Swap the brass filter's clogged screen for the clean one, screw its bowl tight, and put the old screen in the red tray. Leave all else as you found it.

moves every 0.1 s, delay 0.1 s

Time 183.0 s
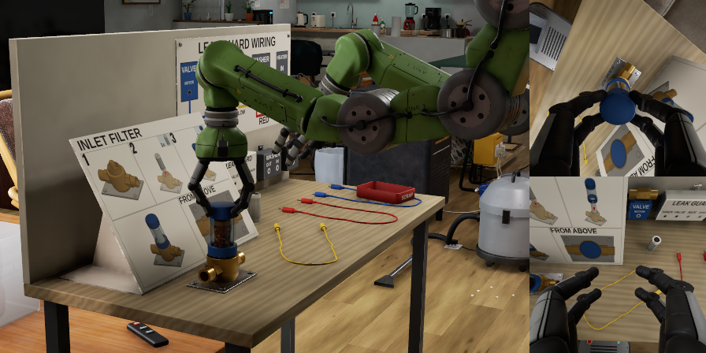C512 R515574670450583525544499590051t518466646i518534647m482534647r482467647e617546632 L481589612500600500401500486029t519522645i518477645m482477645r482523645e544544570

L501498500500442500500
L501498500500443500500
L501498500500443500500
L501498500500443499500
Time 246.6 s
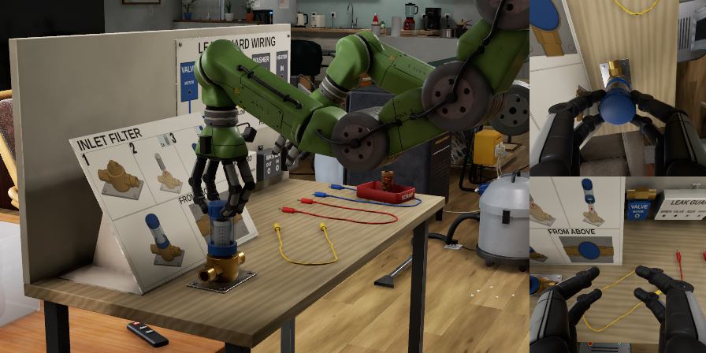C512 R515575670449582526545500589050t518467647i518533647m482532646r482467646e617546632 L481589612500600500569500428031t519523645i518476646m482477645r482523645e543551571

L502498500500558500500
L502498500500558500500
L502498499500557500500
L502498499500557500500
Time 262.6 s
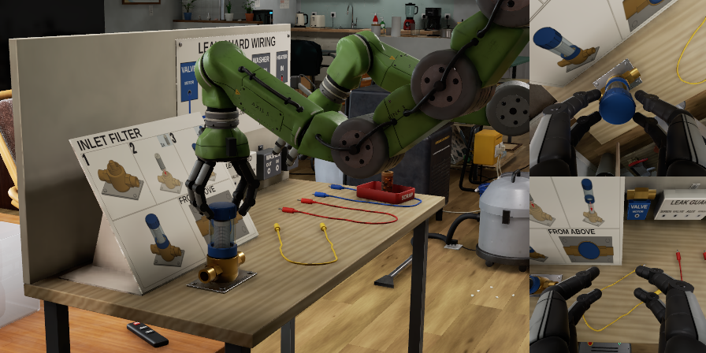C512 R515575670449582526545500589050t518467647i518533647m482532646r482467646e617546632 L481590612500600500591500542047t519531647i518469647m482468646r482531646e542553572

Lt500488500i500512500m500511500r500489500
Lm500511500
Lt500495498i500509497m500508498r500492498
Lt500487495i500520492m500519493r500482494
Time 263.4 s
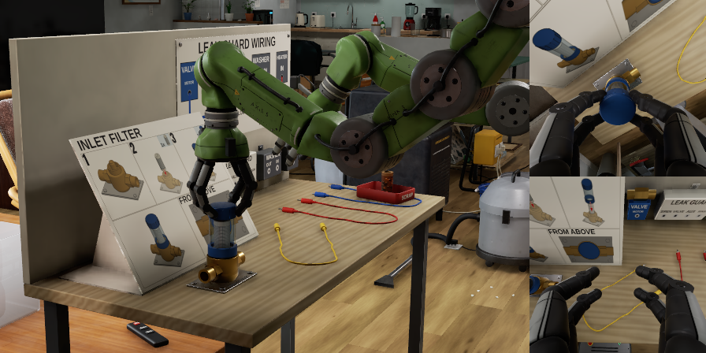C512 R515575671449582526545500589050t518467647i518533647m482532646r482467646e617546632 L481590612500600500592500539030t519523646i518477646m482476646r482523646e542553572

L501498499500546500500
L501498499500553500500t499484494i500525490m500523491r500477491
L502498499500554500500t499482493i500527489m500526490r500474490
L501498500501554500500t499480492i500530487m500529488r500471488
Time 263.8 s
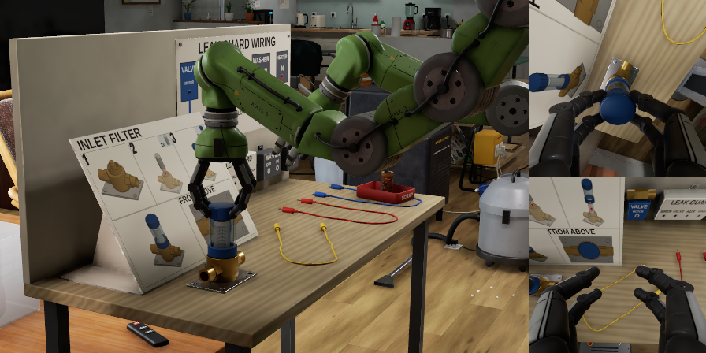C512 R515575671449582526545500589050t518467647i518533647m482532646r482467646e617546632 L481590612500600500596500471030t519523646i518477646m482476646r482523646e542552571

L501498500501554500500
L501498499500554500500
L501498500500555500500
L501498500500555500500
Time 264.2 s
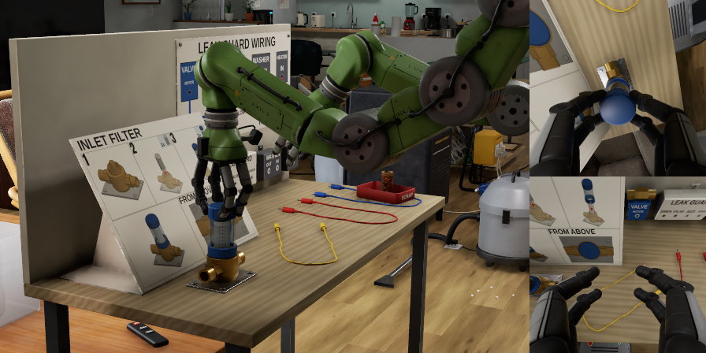C512 R515575670449582526545500589050t518467647i518533647m482532646r482467646e617546632 L481590612500600500555500417030t519523646i518477646m482477646r482523646e543551571

L502498499500555500500
L501498499500554500500
L501498500500554500500
L502498500500554500500
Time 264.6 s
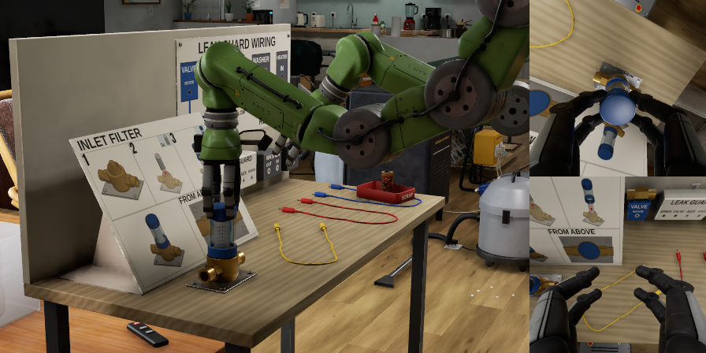C512 R515575671449582526545500589050t518467647i518533647m482532646r482467646e617546632 L481590612500600500480500402030t519523646i518477646m482477646r482523646e543549571

L502498500500554500500
L501498500500554500500
L501498500500555500500
L502498500500555500500
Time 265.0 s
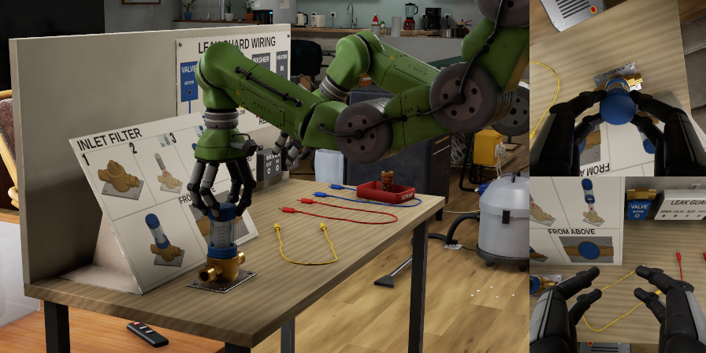C512 R515575670449582526545500589050t518467647i518533647m482532646r482467646e617546632 L481590612500600500417500445030t519523646i518477646m482477646r482523646e544547571

L502498500500554500500
L502498500500554500500
L502498499500555500500
L502498500500555500500
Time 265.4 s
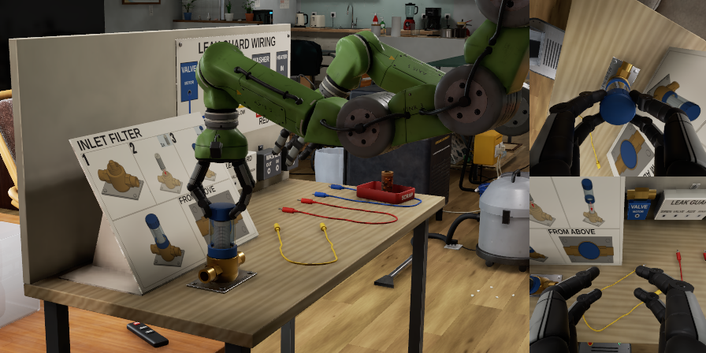C512 R515575670449582526545500589050t518467647i518533647m482532646r482467646e617546632 L481590612500600500402500520030t519523646i518477646m482477646r482523646e544544570

L502498500500554500500
L502498500500554500500
L502498499500555500500
L502498499500555500500
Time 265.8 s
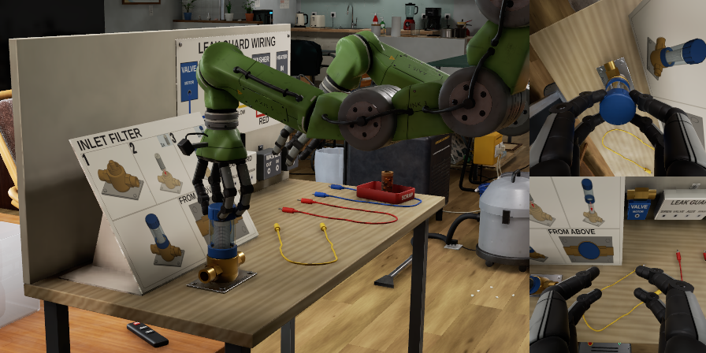C512 R515575670449582526545500589050t518467647i518533647m482532646r482467646e617546632 L481590612500600500445500584030t519523646i518477646m482477646r482523646e545542570

L502498500500554500500
L502498500500548500500
L502498499500539500500
Re498501501 L502498499500528500500e499489500
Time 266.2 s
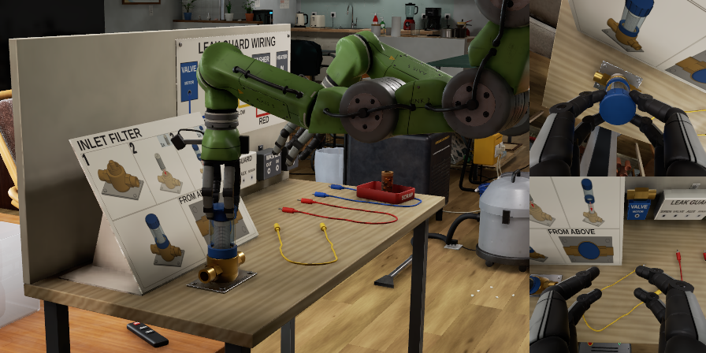C512 R515575670449582526545500589050t518467647i518533647m482532646r482467646e617546632 L481590612500600500525500597030t519523646i518477646m482477646r482523646e545538569

L502498499500520500500
L502498499500516500500
L502498499500515500500
L502498499500515500500t499482493i500527489m500526489r500474489
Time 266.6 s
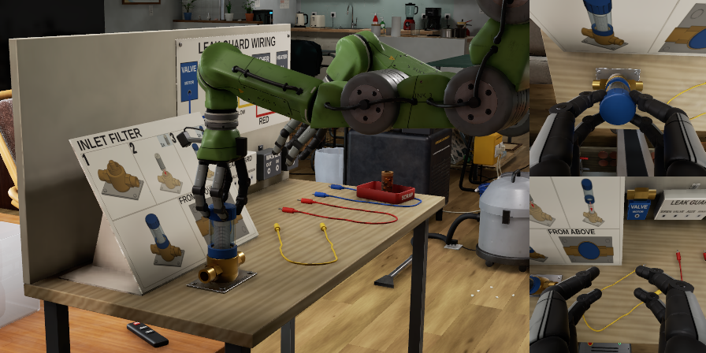C512 R515575671449582526545500589050t518467647i518533647m482532646r482467646e617547632 L481590612500600500550500587030t519523646i518477646m482477646r482523646e546535569

L502498499500515500500t499480492i500530487m500529487r500471487
L502498499500515500500
L502498499500515500500
L502498499500515500500
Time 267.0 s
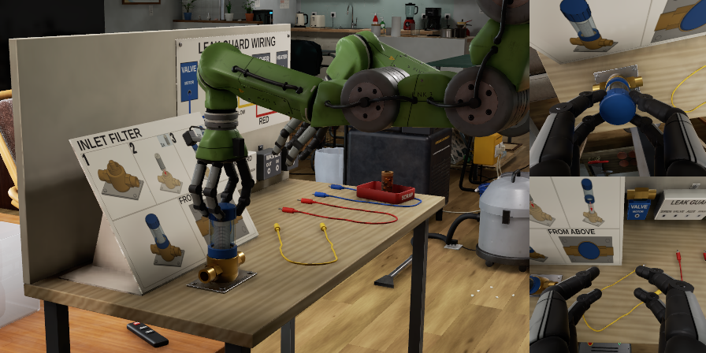C512 R515575671449582526545500589050t518467647i518533647m482532646r482467646e617547632 L481590612500600500568500574030t519523646i518477646m482477646r482523646e546535569

L502498499500516500500
L501498499500516500500
L501498499500516500500
L502498499500513500500
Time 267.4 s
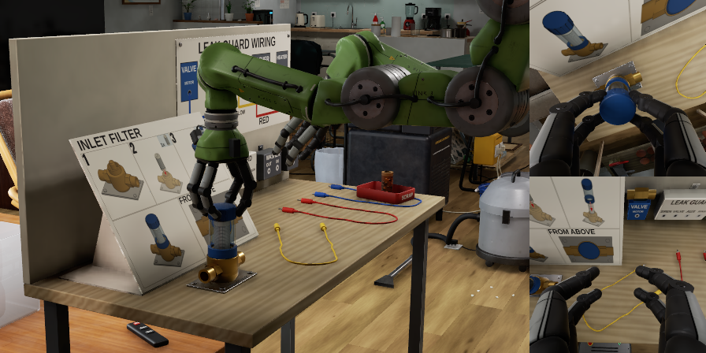C512 R515575671449582526545500589050t518467647i518533647m482532646r482467646e617547632 L481590612500600500582500557030t519522646i518477646m482477646r482523646e546534569

L502498500500509500500
L501499499500500500500
hold
hold
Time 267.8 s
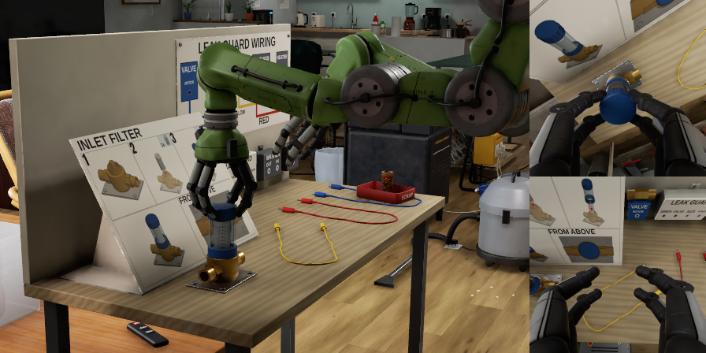C512 R515575670449582526545500589050t518467647i518533647m482532646r482467646e617547632 L481590612500600500586500550029t520522646i518477646m482478645r482523645e546533569

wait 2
Lt499483493i501528489m501525490r501474489
Lt499492497i500513496m500512496r500487496
Lt500501500i500500501m500500501r500500501
Li500499500m500499500r500501500
Lt500501500i500499500m500498500r500501500
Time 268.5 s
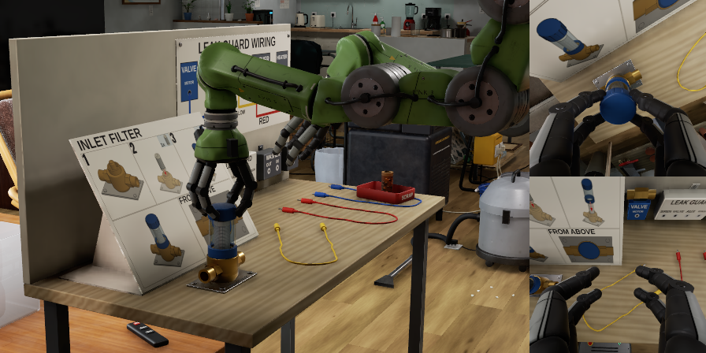C512 R515575670449582526545500589050t518467647i518533647m482532646r482467646e617547632 L481590612500600500586500551032t521524646i518475647m482477646r482525646e546533569

Lt499502499i500499499m500498499r500501499
Lt499503500i500497500m500497500r500503500
Lt499511500i500490500m500489500r500510500
Lt499511501i500490500m500489501r500510501
Lt499507500i500494500m500493500r500506500
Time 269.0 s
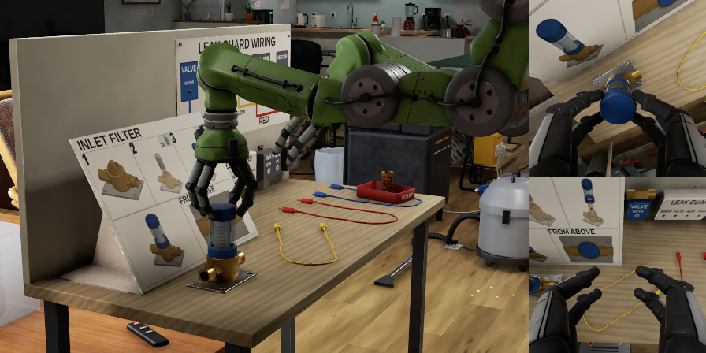C512 R515575671449582526545500589050t518467647i518533647m482532646r482467646e617547632 L481590612500600500587500550047t520532646i518469646m482469646r482531646e546533569

Lt499502500r500502500
Lt499500500
L501498500
hold
hold
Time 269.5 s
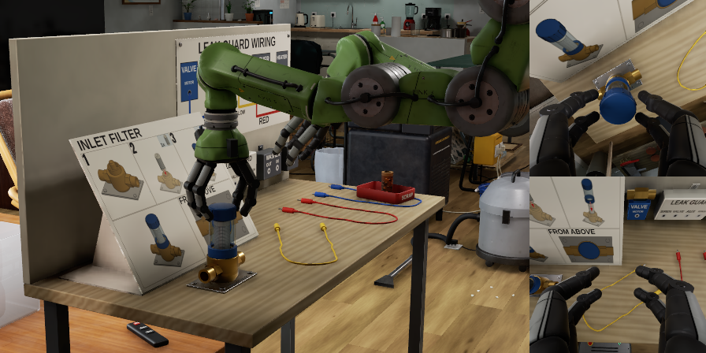C512 R515575671449582526545500589050t518467647i518533647m482532646r482467646e617547632 L481590612500600500587500550055t518536646i518465646m482465646r482535646e546533569

L502495499500498500500
L501490499500495500500
L500483496501490502500
L498477492501485504500
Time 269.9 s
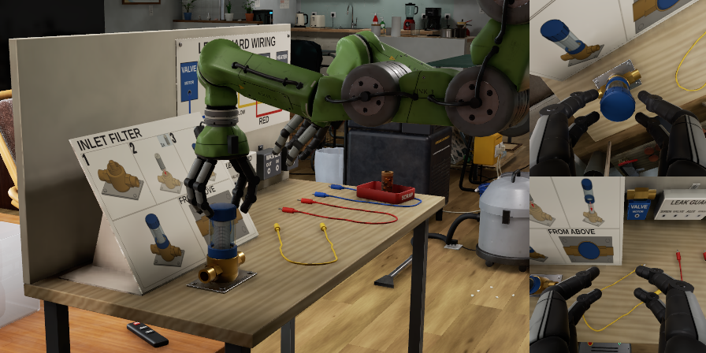C512 R515575671449582526545500589050t518467647i518533647m482532646r482467646e617547632 L481588612500600500585500553055t518536646i518465646m482465646r482535646e546532569

L494476481503482508500
L488479470506482513500
L484484460508484517500
L482487454510485520500
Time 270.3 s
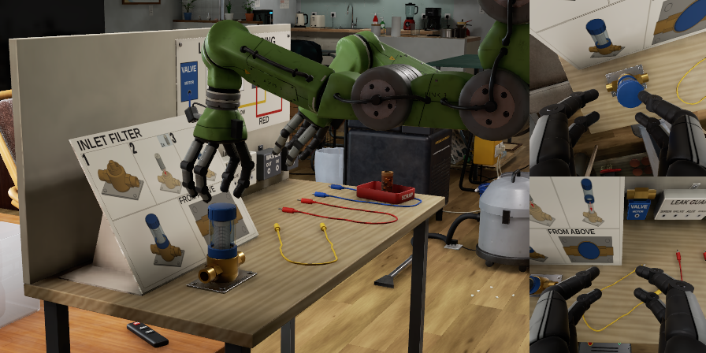C512 R515575671449582525545500589050t518467647i518533647m482532646r482467646e617547632 L477578603485599506568506573055t518536646i518465646m482465646r482535646e553537560

L482489453511486521500
L483491456511487519500
L487493467508490515500
L491496478505493510500
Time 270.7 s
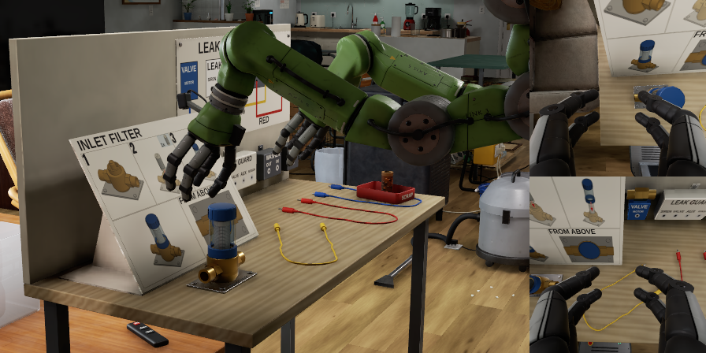C512 R515575670449582526545500589050t518467647i518533647m482532646r482467646e617547632 L468573585457589515549509586055t518536646i518465646m482465646r482535646e563547549

L496497489503496506500
L499498496
hold
hold
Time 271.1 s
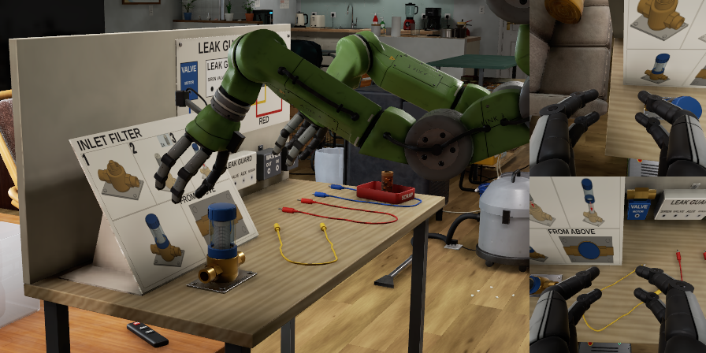C512 R515575670449582526545500589050t518467647i518533647m482532646r482467646e617547632 L466573581450585516545509589055t518536646i518465646m482465646r482535646e565549548

hold
hold
hold
hold
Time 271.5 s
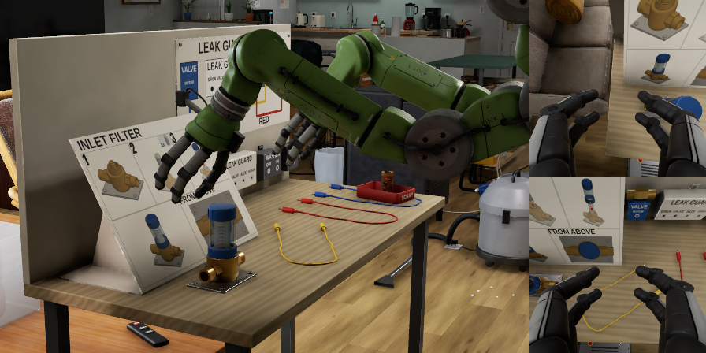C512 R515575670449582526545500589050t518467647i518533647m482532646r482467646e617547632 L466572581450585516545509589055t518536646i518465646m482465646r482535646e565549548

hold
hold
hold
hold
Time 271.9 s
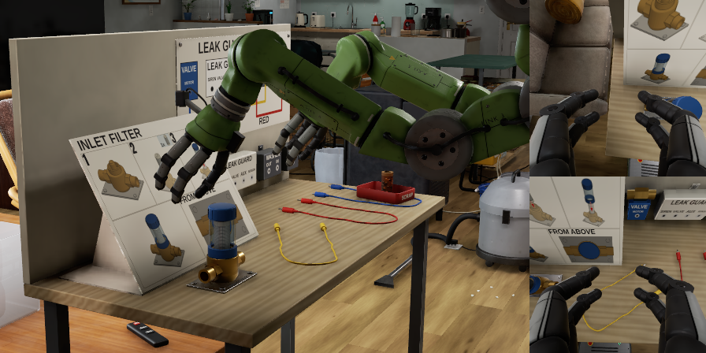C512 R515575670449582526545500589050t518467647i518533647m482532646r482467646e617547632 L466573581450585516545509589055t518536646i518465646m482465646r482535646e565549548

done
